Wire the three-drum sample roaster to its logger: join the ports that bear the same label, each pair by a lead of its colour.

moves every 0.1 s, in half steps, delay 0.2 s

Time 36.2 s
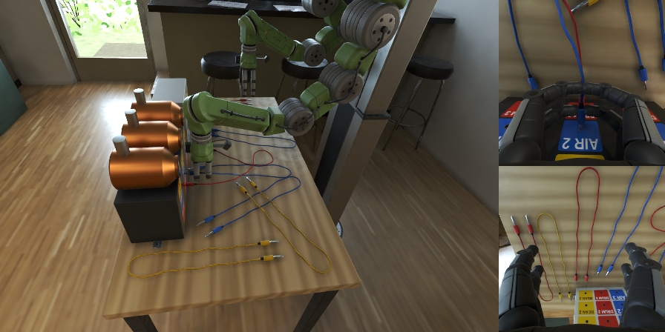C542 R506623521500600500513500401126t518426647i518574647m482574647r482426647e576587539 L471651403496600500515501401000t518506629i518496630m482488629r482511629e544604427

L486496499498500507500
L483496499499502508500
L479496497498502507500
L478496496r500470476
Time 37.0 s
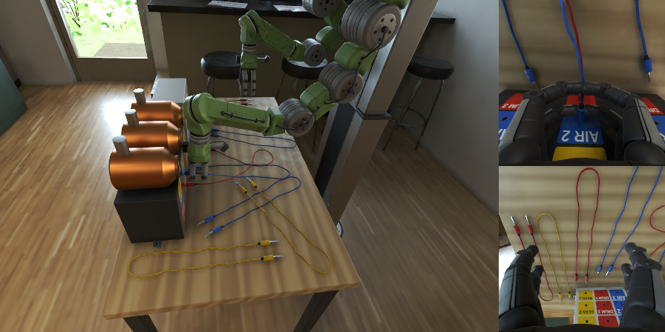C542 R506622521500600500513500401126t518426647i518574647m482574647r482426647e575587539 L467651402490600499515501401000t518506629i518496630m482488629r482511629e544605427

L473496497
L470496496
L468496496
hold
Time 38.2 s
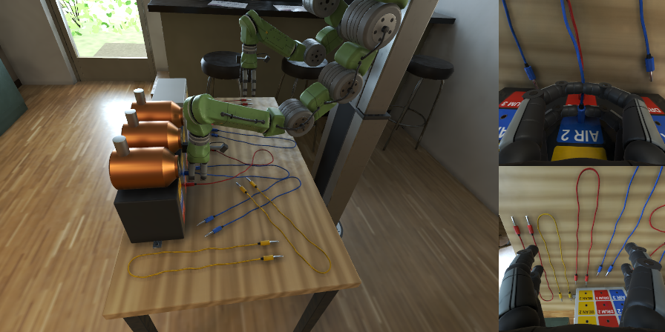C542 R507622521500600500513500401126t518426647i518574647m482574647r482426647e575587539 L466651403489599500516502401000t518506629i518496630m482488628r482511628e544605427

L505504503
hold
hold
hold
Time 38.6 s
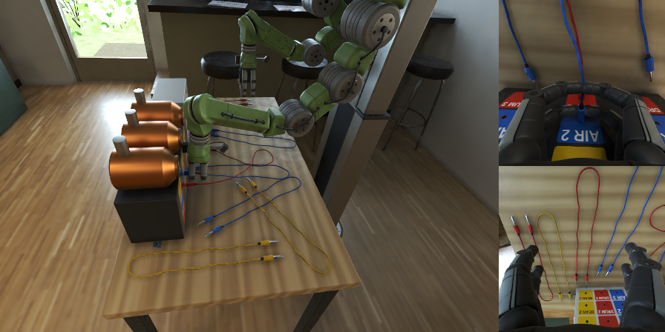C542 R506623521500600500513500401126t518426647i518574647m482574647r482426647e575587539 L466651403489599499515501401000t518506629i518496630m482488628r482511628e545605427

R496504493500504500500t500505500i500495500m500495500r500505500 L503504503t500483486i500526476m500526481r500473480
R487512482500508500500t500511500i500489500m500489500r500511500 Lt500496494i500510490m500513492r500487492
R476524466500516503500t500512500i500489500m500489500r500511500 Lt500512500i500488499m500494500r500506500
R464534449500524503500t500510499i500489499m500489499r500511499 L503504503t500518502i500479501m500487502r500513502
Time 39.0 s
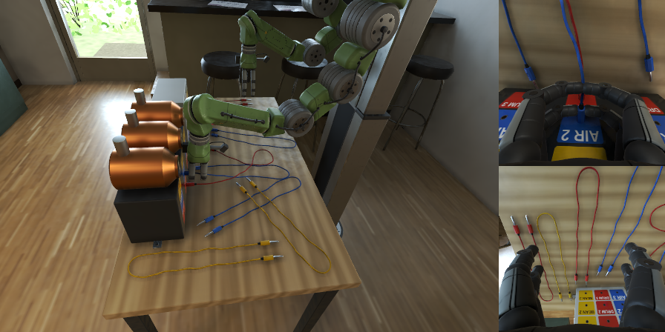C542 R506623521500600500512500401126t518427647i518573647m482573647r482427647e575588539 L466651403489599500515501401000t518506629i518496630m482488628r482511629e545605427

R452542436500532503500t500507500i500489500m500489500r500511500e448534479 L508496503t500518503i500478501m500485502r500515502
R447546427500534503500t500505500i500489500m500489500r500511500e444524475 L518484503t500510502i500485501m500489502r500513502
R447546427500534506500t500505500i500488500m500488500r500512500e445520470 L535466504t500502500i500495501m500496501r500505501
R451544431500532506500t500506500i500489499m500489499r500511499e448522468 L552458502m500500501r500500501
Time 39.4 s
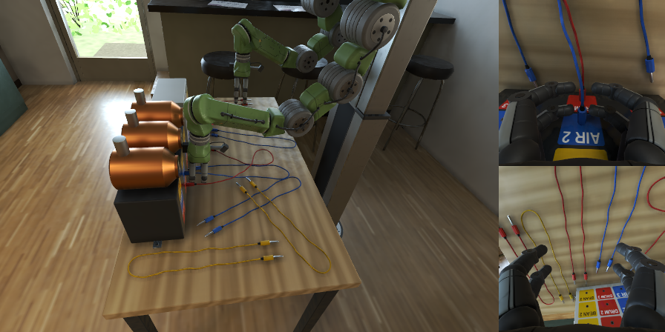C542 R497631509499600501493501400098t518442647i518556647m482556647r482444647e563595535 L467651403489599500515501401032t518525631i518477630m482477630r482523630e546606427

R463534445498526504500t500507500i500489494m500489494r500511494 L560458487500498497500r500498500
R476522463498518504500t500508500i500488488m500488488r500512488 L562466471500496494500i500501500m500501500
R486512481498510504500t500509498i500487485m500487485r500513485 L561472448501492492500
R492506491497506503500t500509495i500489489m500489489r500511489 L562478431501490492500
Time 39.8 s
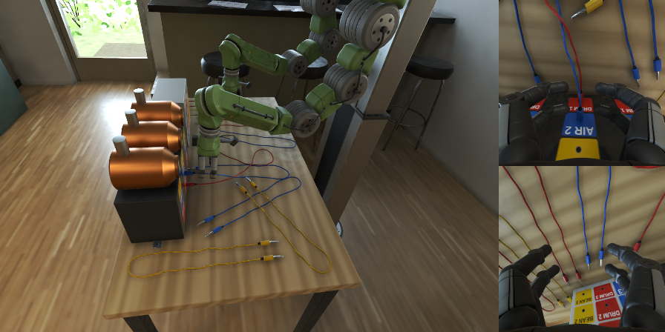C542 R488639497498600502474501403079t518448647i518544645m482544645r482456645e555598530 L476644402489599499516501401034t518525631i518475631m482475631r482525631e551606428

Rt500509491i500490494m500490494r500510494 L564480421502490490500
Rt500510488i500497498m500497498r500503498 L564480418502490490500
Rt500511489i500496500m500496500r500504500 L562480422501490492500
Rt500510492 L556480430499492493500
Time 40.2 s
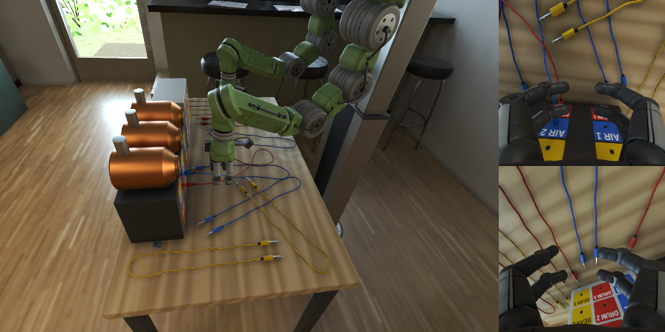C542 R486641494497600501469500405050t518462640i518528631m482528631r482472631e553599528 L490639387495600500523501403034t518525631i518475631m482475631r482525631e556602423

Rt500508496 L543486449499494493500
Rt500499501i500495498m500495498r500505498 L528490468500496494500
Rt500507496i500484493m500484493r500515493 L516494481499496496500
Rt500501499i500497499m500497499r500503499 L508494491
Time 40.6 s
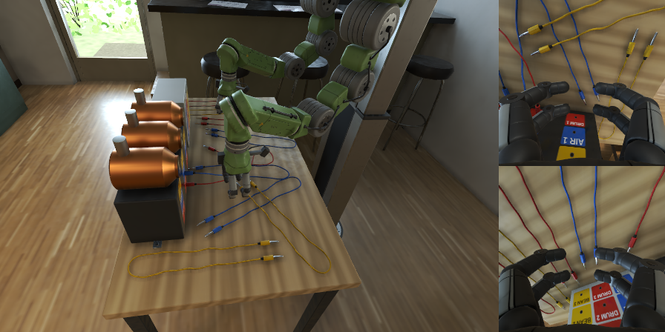C542 R486641494496600501469500405037t518473630i518525631m482525631r482475631e553599528 L500636375499600501527501404034t518525631i518475631m482475631r482525631e558599419

Rt500503500i500504502m500504502r500496502
Rt500499502
hold
hold
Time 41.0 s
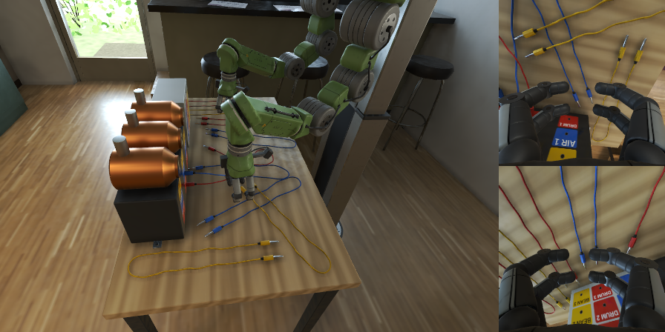C542 R486641494497600501469500405027t518476629i518519629m482519629r482481629e553599528 L502635372501600501529500404034t518525631i518475631m482475631r482525631e557597418

hold
hold
R503498503 L503498503
L501498504
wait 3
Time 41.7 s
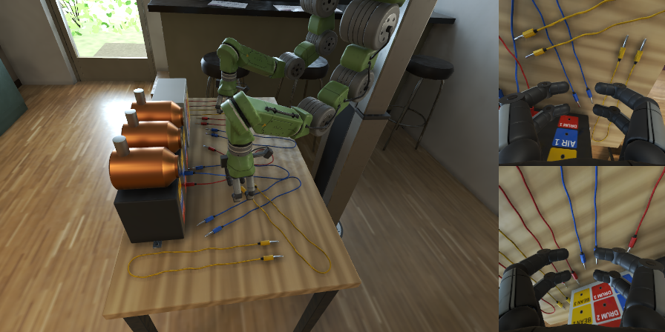C542 R486641494496600501469500405033t518475631i518524630m482524630r482476630e554599528 L502635372501600500529500404034t518525631i518475631m482475631r482525631e558598418

R504504502 L503504503
R504518502e500518500 L503516503e500520500
R501534502e499534498 L501532502e500536500
R500544503e499544498 L501544502e499544498
R500540503e499542498 L501540502e500542500
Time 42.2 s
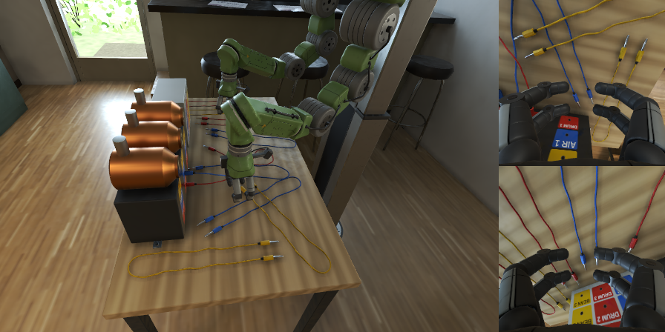C542 R486643494497600501469500405033t518475631i518524630m482524630r482476630e554603529 L502638373501600500529500404034t518525631i518475631m482475631r482525631e558601418

R501528502e499532498 L501528502e500532500
hold
hold
L504498502
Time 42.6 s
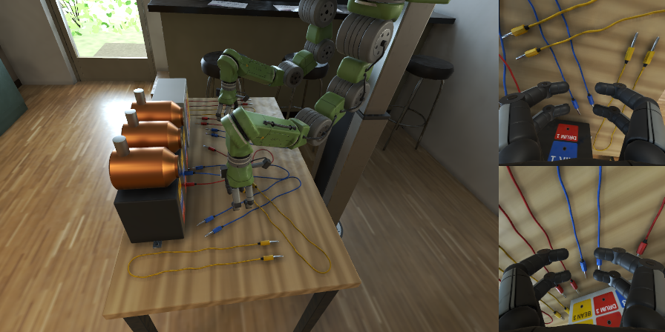C542 R486650494497600501469500405033t518475631i518524630m482524630r482476630e554609529 L501645373501600500529500404034t518525631i518475631m482475631r482525631e558607418

hold
R501500502
R500502500
R495504494
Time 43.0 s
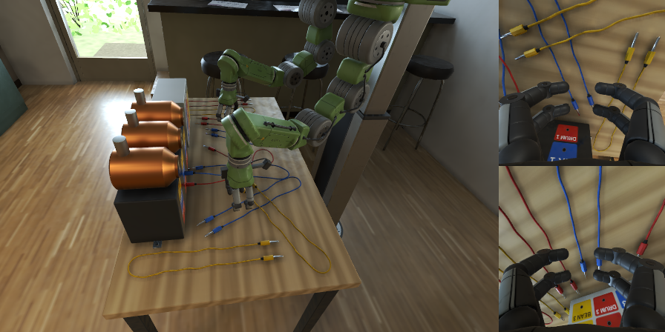C542 R486650494496600501469500405033t518475631i518524630m482524630r482476630e554609528 L502645372501600500529500404034t518525631i518475631m482475631r482525631e558608418

R487508485
R476516473
R471522467
R475528468500500500500
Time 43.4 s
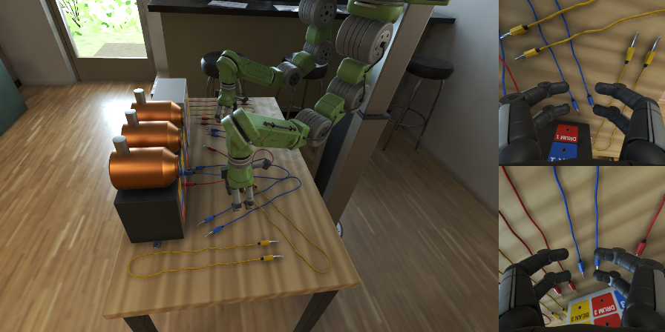C542 R484652491497600501469500405033t518475631i518524631m482524630r482476630e550610526 L502645372501600500529500404034t518525631i518475631m482475631r482525631e558608418

R482530479
R492528491
R499522498
R501516502
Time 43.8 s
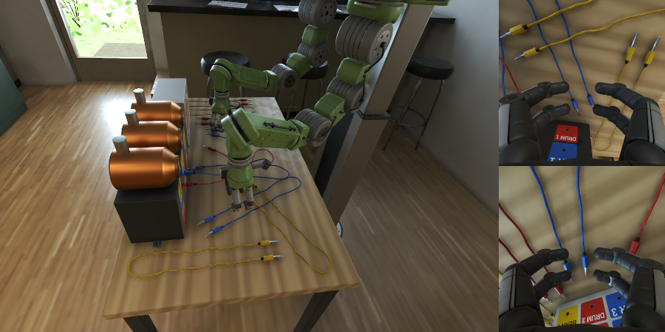C542 R479658486497600502469501405033t518475631i518524631m482524631r482476630e546611523 L501645372501600500529500404034t518525631i518475631m482475631r482525631e558608418

R501508502
hold
R501500502
hold
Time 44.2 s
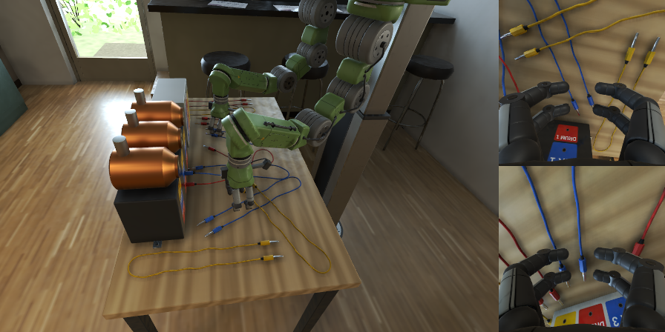C542 R479661485497600501469500405033t518475631i518524631m482524631r482476630e546612523 L502645372501600500529500404034t518525631i518475631m482475631r482525631e558608418

hold
R504506502500496500500
R503516500500494500500
R502522499500494500500
R502522499500494500500
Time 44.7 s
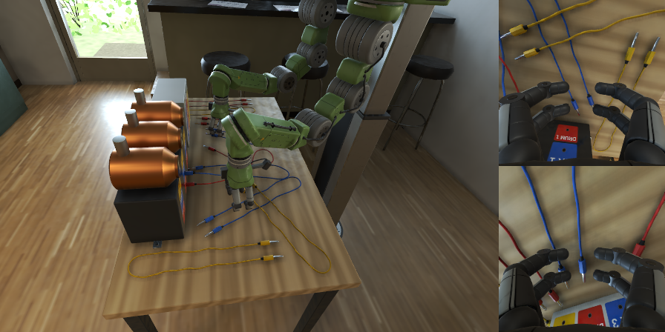C542 R479663485497600501471500404033t518475631i518524631m482524631r482476630e547613523 L502645372501600500529500404034t518525631i518475631m482475631r482525631e558608418

R502520499498492501500
R500518500498492501500
R500510500
R501504502
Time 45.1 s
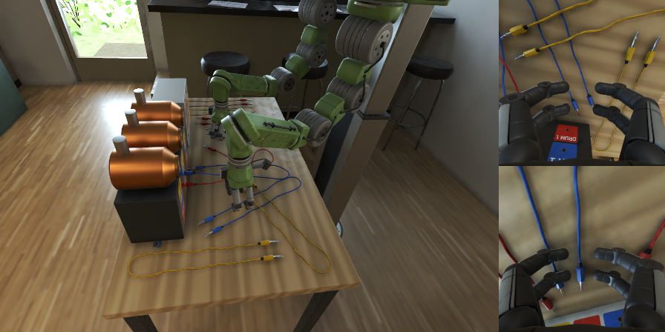C542 R479667484497600501476500403033t518475631i518524631m482524631r482476630e547614523 L502645372501600500529500404034t518525631i518475631m482475631r482525631e558608418

hold
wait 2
R503502503
R503508503
R501510502
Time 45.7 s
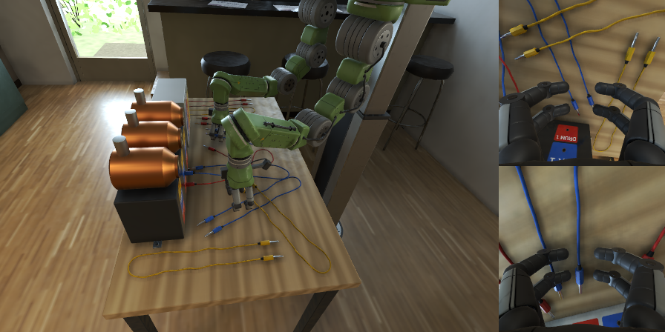C542 R479668484496600501477500403033t518475631i518524631m482524631r482476630e547615523 L502645372501600500529500404034t518525631i518475631m482475631r482525631e558608418

R501508502
R501508502
R501510502
R500512503
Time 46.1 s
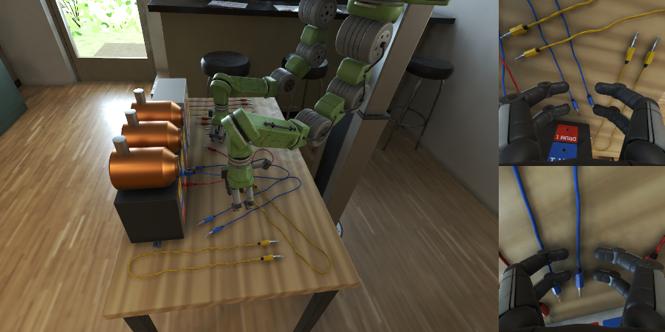C542 R479670484497600501477500403033t518475631i518524630m482524631r482476630e547615523 L502645372501600500529500404034t518525631i518475631m482475631r482525631e558608418

R501498502
R503498503
Ri500501501
hold
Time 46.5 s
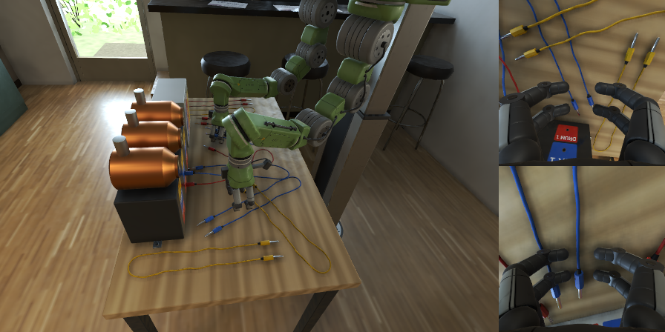C542 R479670484497600501477500403033t518475630i518524630m482524631r482476630e547615523 L502645372501600500529500404034t518525631i518475631m482475631r482525631e558608418

hold
hold
hold
hold
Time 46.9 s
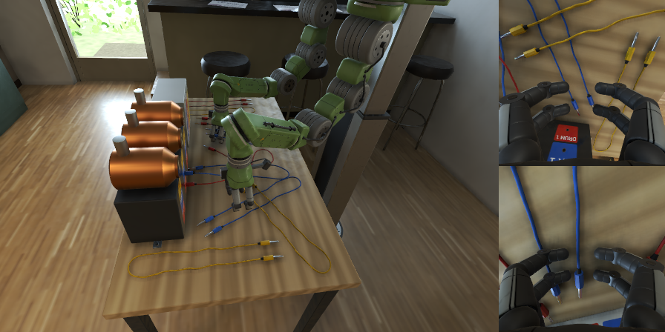C542 R479670484497600501477500403033t518475631i518524630m482524631r482476630e547615523 L502645372501600500529500404034t518525631i518475631m482475631r482525631e558608418

hold
Rt500505500i500495500m500495500r500505500
hold
R500500503m500495500r500505500
R500502503503500500500t500503500i500495500m500495500r500505500
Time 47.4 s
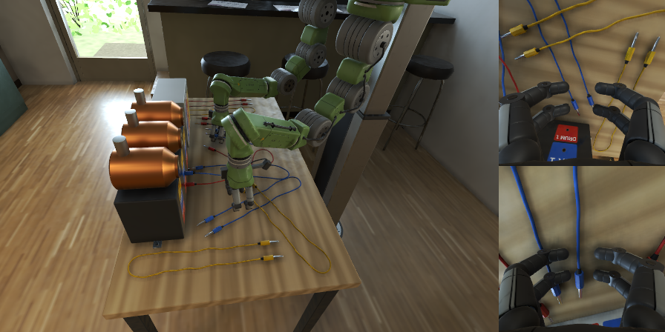C542 R479670484497600501476500403029t518478630i518523630m482522631r482477631e547615523 L502645372501600500529500404034t518525631i518475631m482475631r482525631e558608418

Ri500495500m500495500r500505500
R501502502500500500500t500502500m500495500r500505500
Rt500503500i500496501m500495500r500505500
Rt500503501i500496501m500495500r500505500
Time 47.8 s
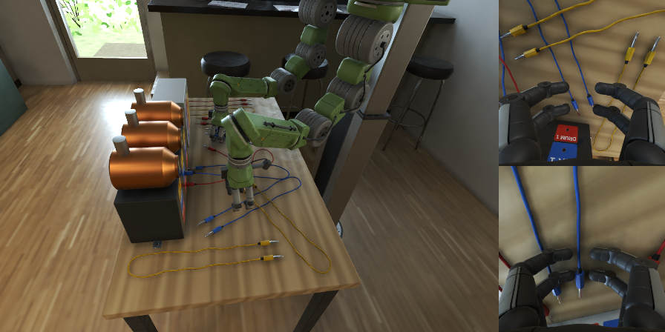C542 R479670484497600502476501403019t518482630i518517630m482516631r482483631e547615523 L502645372501600500529500404034t518525631i518475631m482475631r482525631e558608418

Rt500503501i500496501m500495500r500505500
R501502502t500504501i500496501m500500499r500499500
Rt500504500i500495500m500501499r500499499
Rt500504500i500495500
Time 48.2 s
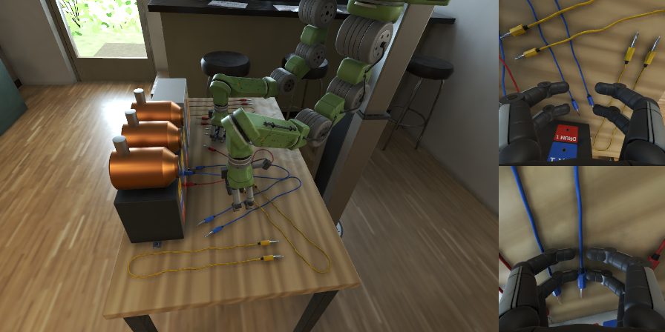C542 R479670484497600501476500403012t518485630i518513630m482513631r482487631e547615523 L502645372501600500529500404034t518525631i518475631m482475631r482525631e558608418

Rt500504500i500495500
Ri500496501
Rt500503501i500496501
Rt500503500i500495500
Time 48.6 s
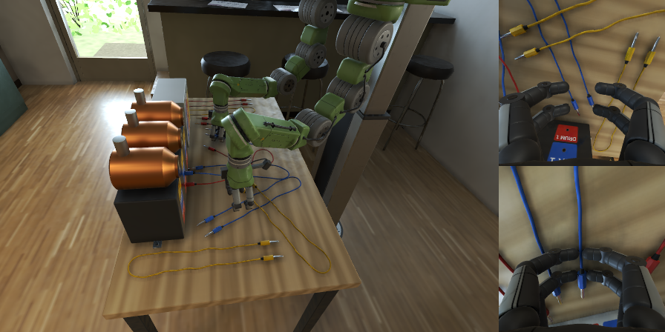C542 R479670484497600501476501403002t518490630i518508630m482514630r482485630e547615523 L502645372501600500529500404034t518525631i518475631m482475631r482525631e558608418

Rt500504500i500495500
Rt500502500i500497500
Rt500508494i500487491m500487493r500513493
Rt500516488i500476481m500476484r500524484
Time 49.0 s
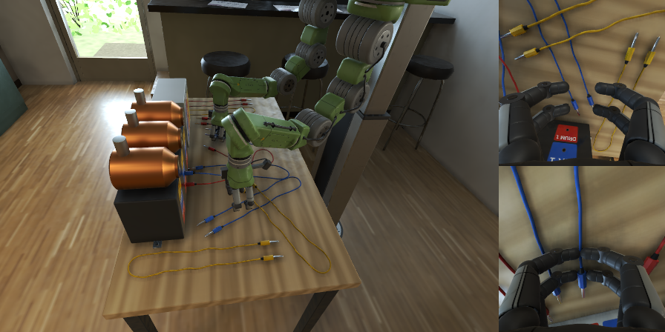C542 R479670484497600501476500403000t518491631i518506631m482514630r482485630e546615523 L502645372501600500529500404034t518525631i518475631m482475631r482525631e558608418

Rt500521482i500469471m500470476r500530476
hold
Rt500520484i500470473
Rr500529478
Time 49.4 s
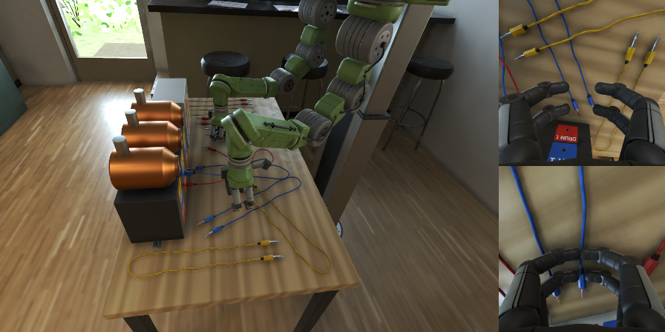C542 R479670484497600501476501403000t518493629i518505629m482511629r482488629e547615523 L502645372501600500529500404034t518525631i518475631m482475631r482525631e558608418

hold
hold
hold
Rm500471478
hold
hold
hold
Rm500471477
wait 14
R501490502
R501478502
R500460500500498500500
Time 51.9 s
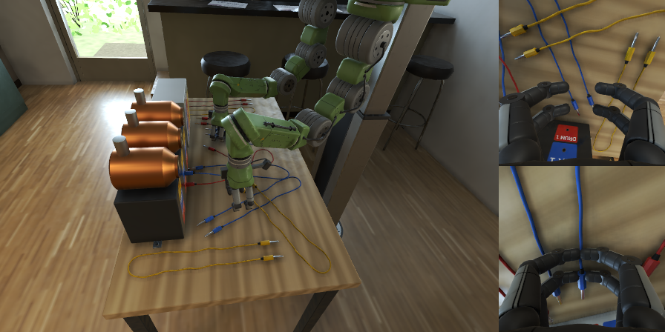C542 R479670484497600501476501403000t518493629i518505629m482511629r482488629e547615523 L502645372501600500529500404034t518525631i518475631m482475631r482525631e558608418

R499450498500494500500
R495462494500484500500
R491484489500474500500
R486498483499464498500
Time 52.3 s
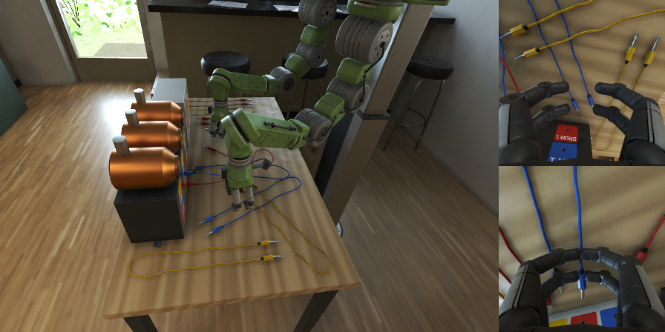C542 R478662484497600501479500402000t518493630i518505630m482511629r482488629e545612522 L502645372501600500529500404034t518525631i518475631m482475631r482525631e558608418

R480504480499458498500
R473504484499464498500
R468506488499474498500
R467506492500486500500
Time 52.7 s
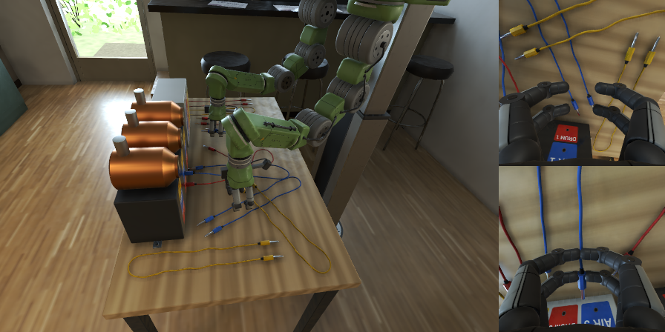C542 R475662481497600500502500400000t518493630i518505630m482511629r482488629e542611520 L502645372501600500529500404034t518525631i518475631m482475631r482525631e558608418

R469506495
R480504499
R490500501
R496498501498500501500
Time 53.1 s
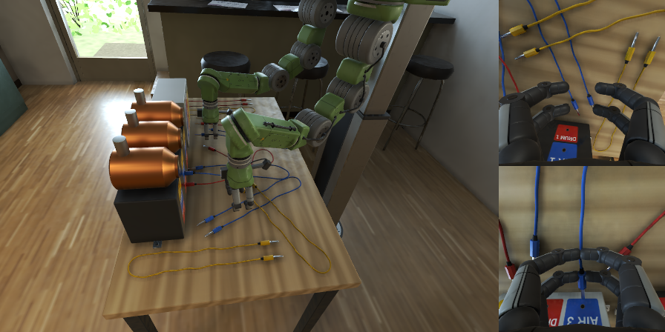C542 R468664478498600500514500401000t518493630i518505630m482511629r482488629e536608517 L502645372501600500529500404034t518525631i518475631m482475631r482525631e558608418

hold
hold
hold
hold
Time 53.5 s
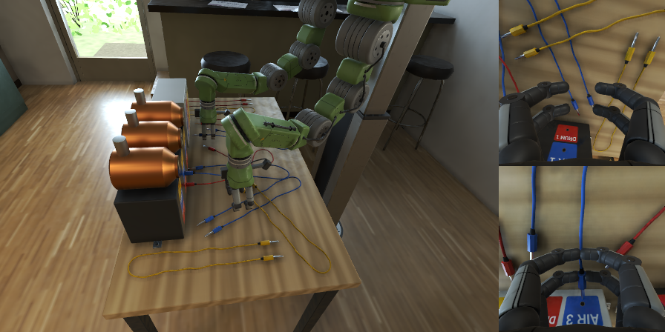C542 R467664478498600500514500401000t518493630i518505630m482511629r482488629e535608517 L502645372501600500529500404034t518525631i518475631m482475631r482525631e558608418

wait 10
R497498503
R493498501
R490496501
R489496502
R489496502500500500500
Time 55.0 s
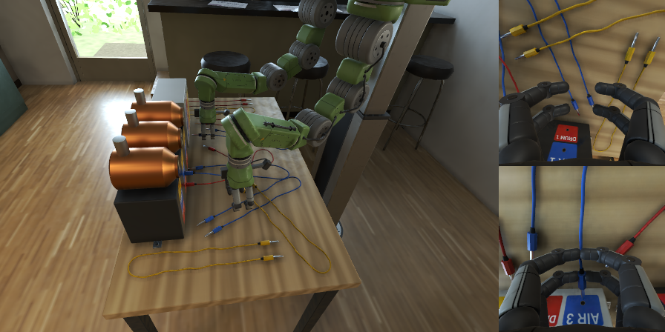C542 R466664478498600500514500401000t518493630i518505630m482511629r482488629e534608517 L502645372501600500529500404034t518525631i518475631m482475631r482525631e558608418

R490498501
R489498499
R490498501
R490496501
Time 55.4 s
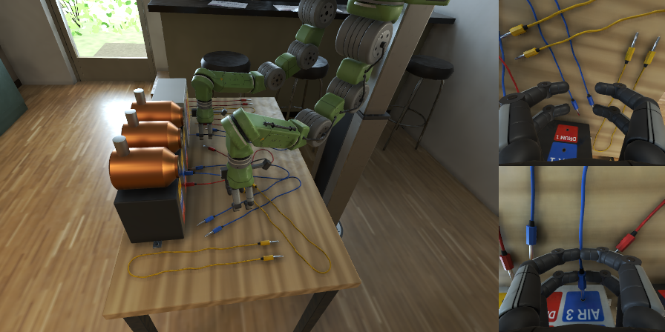C542 R463664478498600500514500401000t518493630i518505630m482511629r482488629e532607516 L502645372501600500529500404034t518525631i518475631m482475631r482525631e558608418

R492496499
R492498499
R489498499
R489498499500500503500
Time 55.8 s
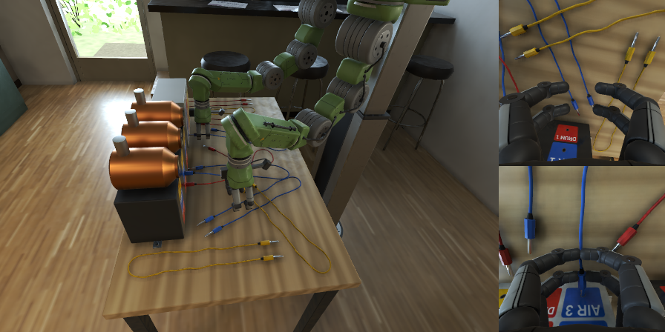C542 R461664477499600500514500401000t518493630i518505630m482511629r482488629e529605515 L502645372501600500529500404034t518525631i518475631m482475631r482525631e558608418

R487496500498500504500
R489496499498500504500
R487498500500500506500
R486496499
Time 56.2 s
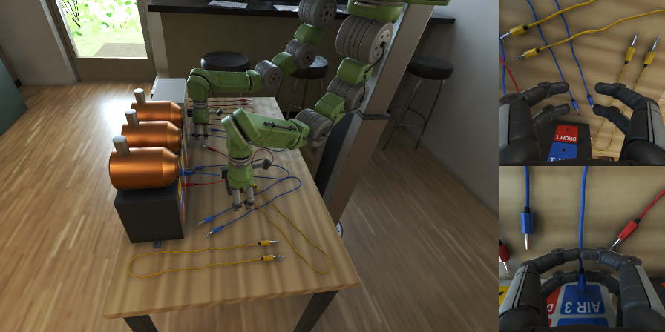C542 R459664477497600500514500401000t518493630i518505630m482511629r482488629e528605514 L502645372501600500529500404034t518525631i518475631m482475631r482525631e558608418

R484496500500500506500
R482496500
R482496500r500530477
R482496500
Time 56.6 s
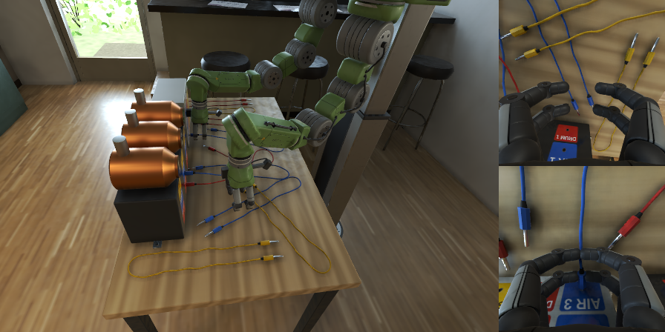C542 R457664477495600500514500401000t518493630i518505630m482511629r482488629e528605514 L502645372501600500529500404034t518525631i518475631m482475631r482525631e558608418

R483496499
R482496500
R476496500
R472496498
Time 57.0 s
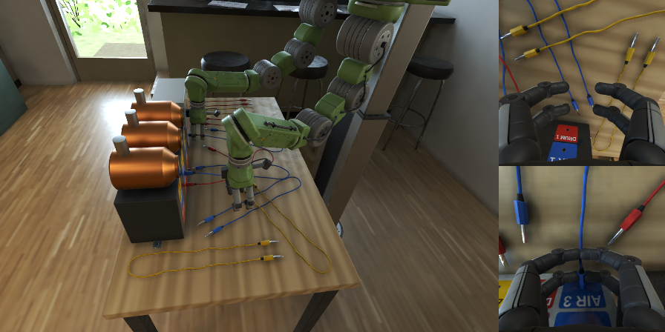C542 R456664477495600499513500401000t518493630i518505630m482511629r482488629e526604514 L502645372501600500529500404034t518525631i518475631m482475631r482525631e558608418

R467494499
R467494499
hold
R494504500500500500500
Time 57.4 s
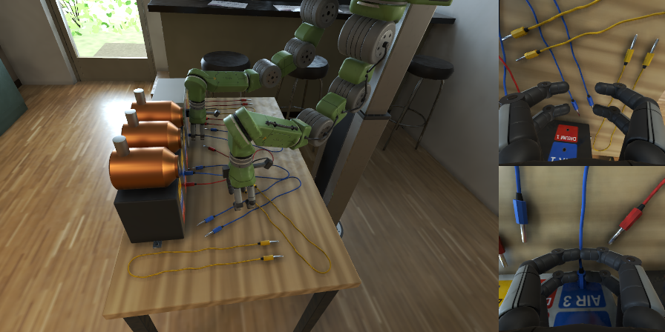C542 R455664476495600499513500401000t518493630i518505630m482511629r482488629e525604513 L503644373501600500529500404034t518525631i518475631m482475631r482525631e558608418

hold
hold
Rm500472478r500530478
hold
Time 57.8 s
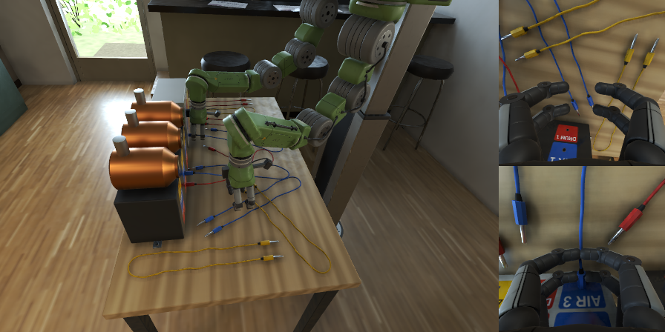C542 R456664476494600499513500401000t518493630i518505630m482510628r482488628e526604514 L502645373501600500529500404034t518525631i518475631m482475631r482525631e557608418

hold
R498502501
R504502502
hold
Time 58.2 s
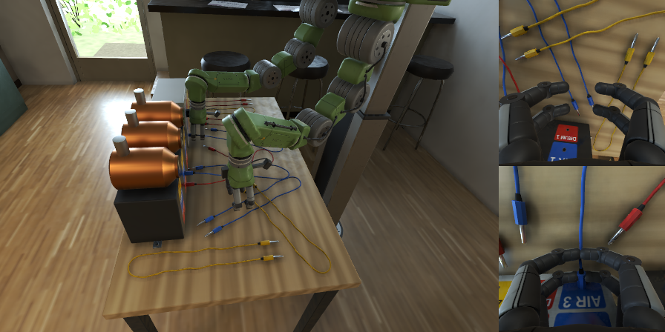C542 R456664476494600499513500401000t518493630i518505630m482510628r482488628e527605514 L502645373501600500529500404034t518525631i518475631m482475631r482525631e557608418

R506502500
hold
hold
R504504502500500497500m500472478 L496496511
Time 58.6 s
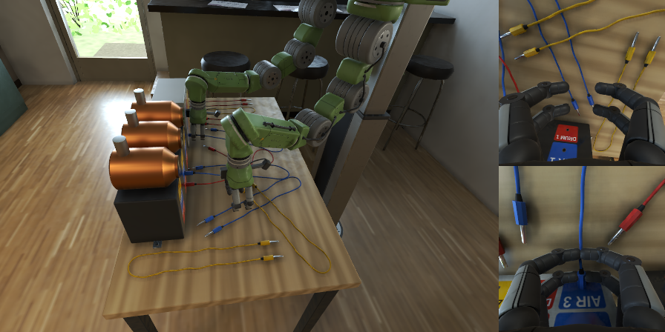C542 R456664476494600499513500401000t518493630i518505630m482511628r482488628e527605514 L501645372501600500529500404034t518525631i518475631m482475631r482525631e557608418

R501504502t500512490i500480483m500480486r500521486 L488494526
Rt500496497i500501496m500498497r500503497e495500497 L478492551e499490520
R504502502t500484502i500518501m500512502r500489502e496504498 L468490573498500501500e499486530
R511494504t500482502i500522501m500515502r500487502 L461492592500500503500
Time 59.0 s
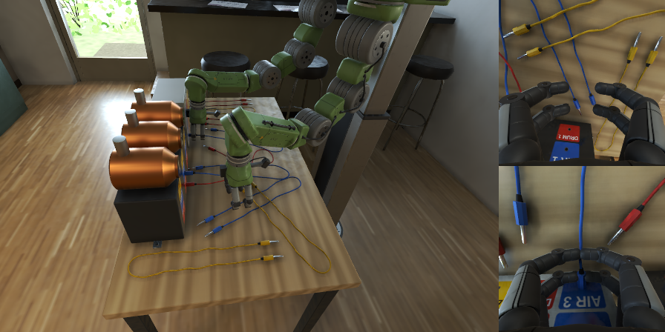C542 R456664476495600499513500401000t518493630i518505630m482511628r482488628e527604514 L500645375501600500529500404034t518525631i518475631m482475631r482525631e557607419

R521482506t500484504i500521503m500516503r500486503 L458492605
R538466510t500494501i500509501m500508502r500493502 L462494609500500503500
R550458518t500500499i500502500m500502500r500498500 L466496611
R544460542i500499500m500499500r500501500 L465504609500498503500
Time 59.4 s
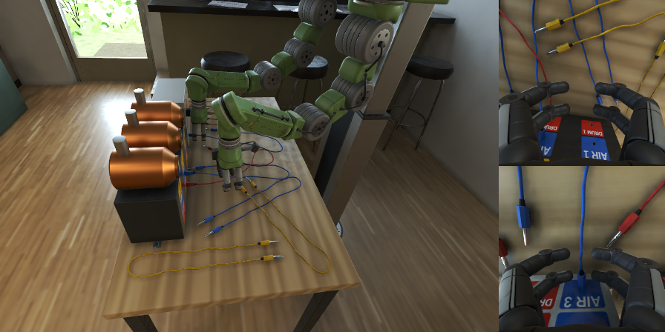C542 R457663477495600499513500401032t518475632i518523630m482523630r482477630e528606514 L493643392500600500529500404034t518525631i518475631m482475631r482525631e557606426

R530468569500502497500t500502499m500498500 L460512606
R513478595e521494543 L449524600
R502482612502504496500 L442538592501500504500
R497484619502504496500 L440550578
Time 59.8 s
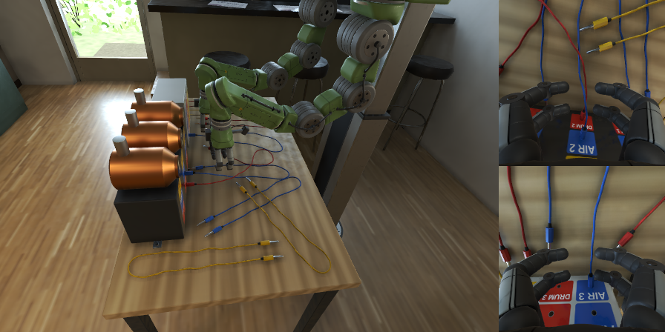C542 R466655484495600499513500401034t518475631i518525630m482525631r482475631e536608520 L485644414499600498530499405034t518525631i518475631m482475631r482525631e555609433

R498482618502506496500 L446558563
R501482618 L462552538
R500482619502504496500 L482542518
R500482619502504496500 L497526505
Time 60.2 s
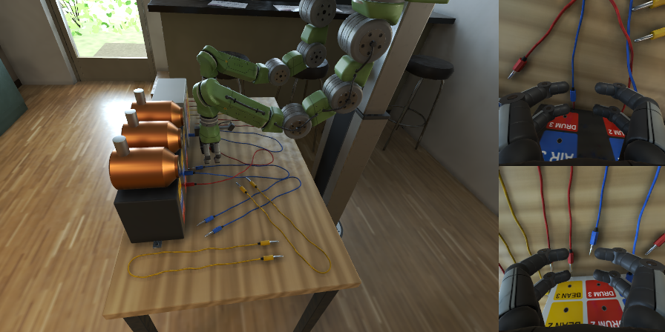C542 R465651510498600499509499400033t518476631i518525630m482524631r482475631e540606531 L471656432498600499530499405034t518525631i518475631m482475631r482525631e546615438

R500482616502504496500 L500514500
R500484613503504497500
R499484609503504497500
R499486588502504499500
